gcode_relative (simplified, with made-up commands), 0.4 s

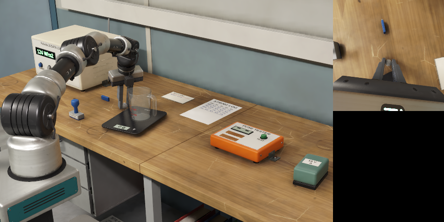R 671 389 899, 10 27 -96, 94 -34 0, 24. Camera -663 -1209 1747, 64 66 -39, 70 -71 -4

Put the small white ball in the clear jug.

G91 G1 X-3.6 Y-10.4 Z36.3 A0.0 B0.0 C0.0 S17.9
